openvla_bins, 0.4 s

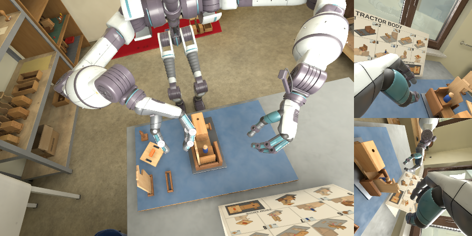R -5 84 557, 24 95 18, 97 -23 -8, 41, tips 21 28 153, 29 88 154, 5 89 154. L 275 74 638, -65 50 58, -16 -83 53, 23, tips 21 -36 153, 30 -80 155, 6 -80 155. Base. Camera 771, -17 -51 -84

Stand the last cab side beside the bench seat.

64 171 137 125 125 129 88 128 128 128 128 128 128 128 128 128 128 128 128 128 128 128 50 128 128 128 128 128 128 128 128 128 128 128 128
